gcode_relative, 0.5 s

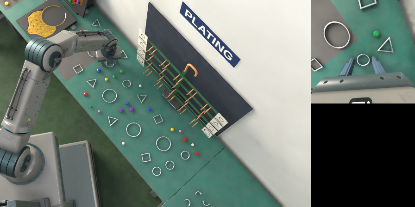R 492 -410 15, 0 -1 -100, 0 -100 1, 53. Base. Camera -181 -359 1485, 28 -15 -95, -21 -97 9

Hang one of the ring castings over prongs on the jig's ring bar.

G91 G1 X0.0 Y-0.2 Z3.2 A0.0 B0.0 C0.0 S28.1
